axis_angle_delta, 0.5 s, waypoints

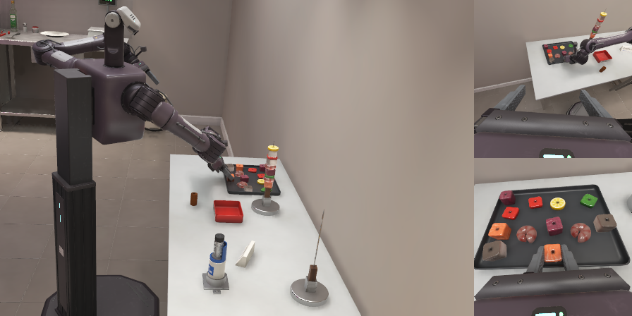R 590 -101 27, 61 -35 -71, -49 -87 0, 33. L 397 310 374, 47 -57 -67, -78 -63 0, 110. Base. Camera -775 -1714 950, 61 70 -37, 78 -62 10

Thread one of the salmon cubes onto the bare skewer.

right position: -0.3 -0.4 2.3; rotation: -0.33 0.27 -0.90 0.3; gripper: 3.0
left position: 0.0 0.0 0.0; rotation: 0.97 -0.22 0.08 0.1
